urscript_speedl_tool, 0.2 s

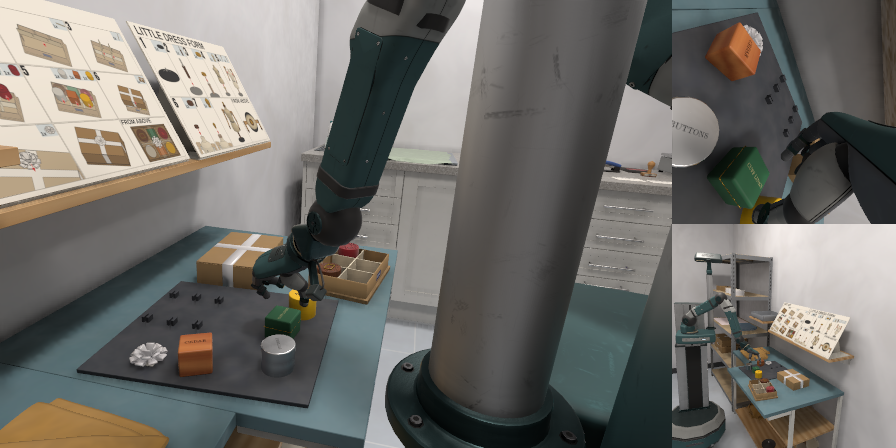R -72 352 670, 15 87 48, -95 0 30, 38, tips 15 10 124, 15 83 125, 6 43 74. Base. Camera 439, 2 30 95, 100 -6 0

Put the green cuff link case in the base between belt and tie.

speedl(in_tool([0.031, 0.009, 0.083, -0.01, -0.06, 0.02]), a=5)
rq_move(141)
set_thumb([0.000, -0.008, 0.000])
set_index([0.000, 0.010, 0.000])
set_middle([0.000, 0.000, 0.000])
set_base([0.001, 0.000, 0.00])
